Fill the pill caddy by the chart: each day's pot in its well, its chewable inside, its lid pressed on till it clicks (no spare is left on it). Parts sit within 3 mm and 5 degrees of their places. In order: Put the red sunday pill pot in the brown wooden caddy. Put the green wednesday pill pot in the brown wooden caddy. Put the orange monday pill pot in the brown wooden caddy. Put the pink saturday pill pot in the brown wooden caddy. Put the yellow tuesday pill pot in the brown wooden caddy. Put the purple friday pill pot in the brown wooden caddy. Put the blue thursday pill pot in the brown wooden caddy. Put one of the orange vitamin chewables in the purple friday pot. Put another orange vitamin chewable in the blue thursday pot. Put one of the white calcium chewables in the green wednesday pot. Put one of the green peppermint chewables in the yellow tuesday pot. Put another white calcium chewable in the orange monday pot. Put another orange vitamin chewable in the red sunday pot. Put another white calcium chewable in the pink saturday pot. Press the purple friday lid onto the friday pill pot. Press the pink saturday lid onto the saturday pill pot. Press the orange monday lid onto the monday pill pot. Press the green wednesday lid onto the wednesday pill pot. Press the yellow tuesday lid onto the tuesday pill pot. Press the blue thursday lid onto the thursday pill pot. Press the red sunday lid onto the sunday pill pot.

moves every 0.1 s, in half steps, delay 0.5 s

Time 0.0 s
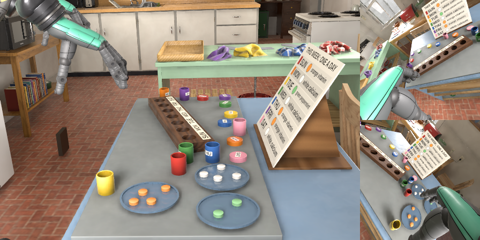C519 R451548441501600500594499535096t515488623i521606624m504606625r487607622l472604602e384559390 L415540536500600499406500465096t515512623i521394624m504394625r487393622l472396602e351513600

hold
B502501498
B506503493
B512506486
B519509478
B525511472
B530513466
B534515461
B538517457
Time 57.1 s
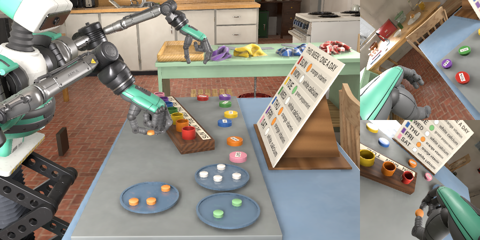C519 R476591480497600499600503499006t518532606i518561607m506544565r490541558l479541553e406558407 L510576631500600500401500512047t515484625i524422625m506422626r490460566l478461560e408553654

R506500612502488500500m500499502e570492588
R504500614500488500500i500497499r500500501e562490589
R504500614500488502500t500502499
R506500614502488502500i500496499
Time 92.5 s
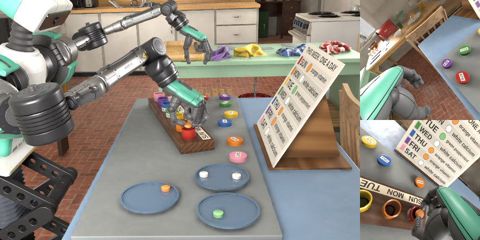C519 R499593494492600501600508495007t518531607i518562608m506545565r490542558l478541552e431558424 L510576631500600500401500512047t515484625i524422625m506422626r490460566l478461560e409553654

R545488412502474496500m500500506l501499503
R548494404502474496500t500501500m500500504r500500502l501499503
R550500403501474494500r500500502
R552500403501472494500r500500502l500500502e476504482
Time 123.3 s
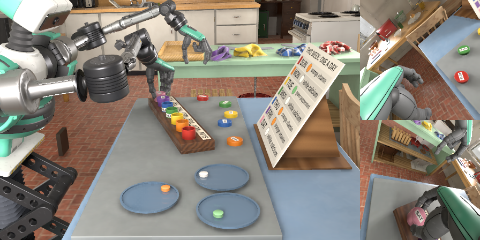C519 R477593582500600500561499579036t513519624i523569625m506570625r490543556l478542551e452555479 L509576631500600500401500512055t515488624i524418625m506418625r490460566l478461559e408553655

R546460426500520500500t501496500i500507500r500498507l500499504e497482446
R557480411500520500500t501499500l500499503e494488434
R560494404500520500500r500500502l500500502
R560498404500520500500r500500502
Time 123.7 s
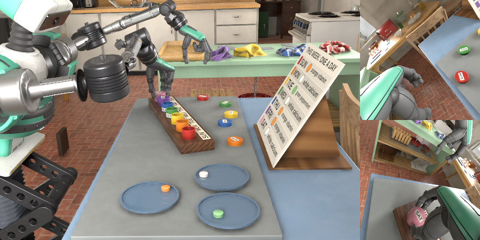C519 R477592582500600500561500579042t513517624i523573625m505573625r490543556l478542551e452555479 L509576631500600500401500512055t515488624i524418625m506418625r490460566l478461559e408553655

R560500404498520500500r500500502l500500502
R562498404498520500500
R562498402500522500500r500500502l500500502e485500447
R562498402500522500500e484500449
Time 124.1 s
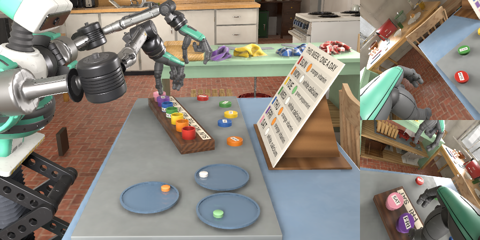C519 R487586566501600501572499569055t514511624i524581625m506581625r490541563l478540555e451552469 L509576631500600500401500512055t515488624i524418625m506418625r490460566l478461559e408553655

R560498402500520500500l501500501e484502455
R560498404500520500500e482504457
R560500404500520500500l501499501e485504465
R560500404498520500500e485504471
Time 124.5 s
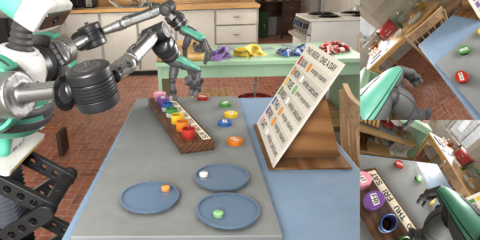C519 R499585546500600500581499558055t515511624i524581625m506581625r490541565l478540558e449554455 L509576631500600500401500512055t515488624i524418625m506418625r490460566l478461559e408553655

R562502404498522500500e488504477
R560508406500522500500e488506477
R555528413500520500500e490512479
R546544426500518498500
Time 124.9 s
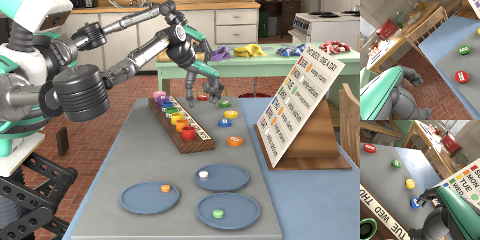C519 R512585526500600501589499545055t515511624i524581625m506581625r490541566l479540559e445554445 L509576631500600500401500512055t515488624i524418625m506418625r490460566l478461559e408553655

R526550456500516498500
R509546485500512498500
R500528500
hold
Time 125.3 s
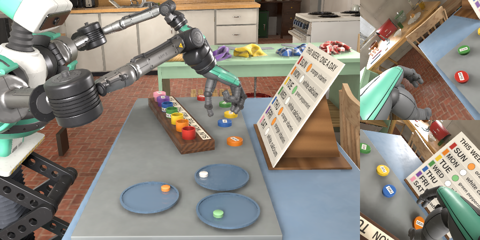C519 R524587506500600501595500531055t515511624i524581625m506581625r490541566l479539560e443555440 L509576631500600500401500512055t515488624i524418625m506418625r490460566l478461559e408553655

R498500500
R498500500
R500504500t500503500i500497500m500498500 L503500492
R500518500500500502500t500505500i500495500m500496500 L519506460
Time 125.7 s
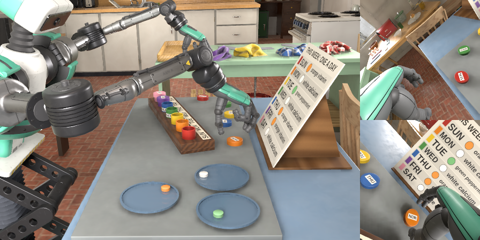C519 R529596498500600501598499522055t515511624i524581625m506582625r490541566l479539560e441559437 L509576631500600500401500512055t515488624i524418625m506418625r490460566l478461559e408554655

R500534500t500505500 L533512423e538480481
R502532498t500505500i500495500m500496500 L544518400
R502516498t500504500i500495500m500496500 L547516394
Rt500504500i500495500m500496500 L547520396
Rt500504500i500495500m500496500 L547518396e562482456
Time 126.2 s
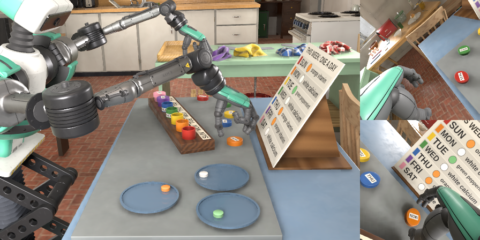C519 R529597498501600501598499521054t515512624i524581625m506581625r490541566l479539560e441560437 L510576631500600500401500512055t515488624i524418625m506418625r490460566l478461559e408553654

Rt500504500i500495500m500496501 L545522398e562482450
Rt500499500i500500499m500496501 L544528400e560488447
Ri500501500m500496500 L539548412e552500451
Rt501512498i499494499m500496498r500500499l500500499 L532560429
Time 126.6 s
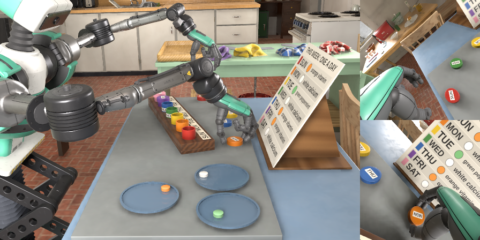C519 R530603498500600501598500521043t515518624i524574625m506576625r490541566l479539560e441562437 L518579612499600500401499512055t515488624i524418625m506418625r490460566l478461559e418549649

Rt502525494i499487497m500491496r500500497l500500498 L517562460
R498494500t502526493i499487497l501500497 L505554486
R498458500t502522494i499488497r500500497 L498530500
R492420503t502522494m500491497r500500497l501501497 L498510502
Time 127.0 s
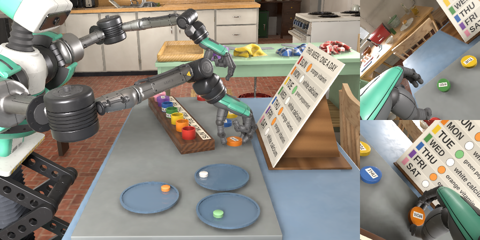C519 R529603498500600501598500521038t515519625i524572626m506572626r490541566l479539560e441562437 L527584591499600500401499512055t515488624i524418625m506418625r490460566l478461559e432546639

R467406509t502523494i498487497m500490497
R437422517t502524494m500489497r500500497l500500498e484466479
R414446522t502526493i498486496r500500497l500500498e477470470
R400470525t503529492i498484496m499487496l500500498
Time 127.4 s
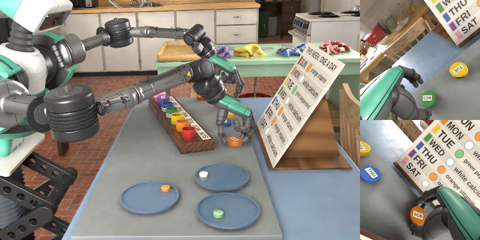C519 R529603498500600501598500521035t515521624i524570625m506571625r490540564l479539558e441562437 L532596581499600500401499512055t515488624i524418625m506418625r490460566l478461559e438549633

R396484525t503531490m499486495r500501497l500501498
R400492525i498483496l500501498
R422500521
R447506515
